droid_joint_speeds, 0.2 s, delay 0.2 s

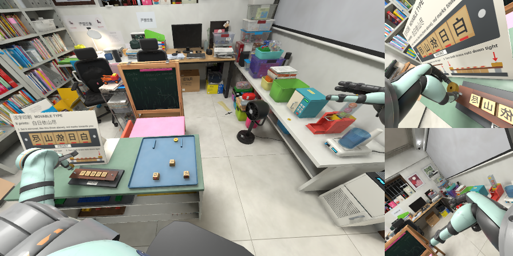R joints 35 56 0 129 63 -69 135, 511 -204 470, 51 85 -16, 86 -52 -3, 81, tips 13 -10 103, 18 89 104, 3 90 105. L joints -14 28 55 105 46 -96 56, 189 690 102, 1 1 -100, -32 -95 -2, 11, tips 13 -24 104, 13 -59 105, 6 -38 53. Torso joints 289. Base. Camera 112 31 640, 66 26 -70, 35 -94 -3

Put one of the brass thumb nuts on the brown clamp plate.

[0.00, 0.00, 0.00, 0.00, 0.00, 0.00, 0.00, 0.00, 0.000, 0.000, 0.000, 0.000, 0.000, 0.000, 0.000, 0.000, 0.000, -0.01, -0.05, -0.06, -0.10, -0.12, 0.20, -0.07, 1.00, 0.000, 0.000, 0.000, 0.000, 0.000, 0.000, 0.000, 0.000, 0.000, 0.000, 0.000, 0.000, 0.00]
